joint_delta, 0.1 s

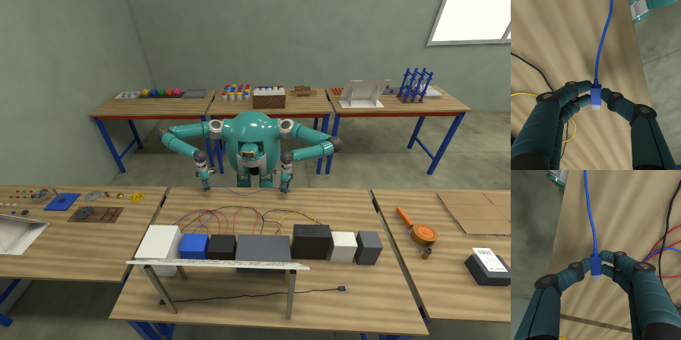R joints 81 87 -72 133 91 -79 40, 341 -275 940, 2 -2 -100, 91 42 1, 9, tips 0 -13 144, 12 13 146, -12 13 146. L joints 74 75 -60 132 87 -88 47, 351 223 938, 3 1 -100, -89 45 -2, 10, tips 0 14 144, 12 -13 146, -12 -12 146. Torso joints 473. Base. Camera 1433 144 1966, -78 -7 -63, -6 100 -4

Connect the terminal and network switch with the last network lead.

R517473492480502495423491t500530482i500475487m500474487 L524474484478501499422490t500474486i500521490m500521490
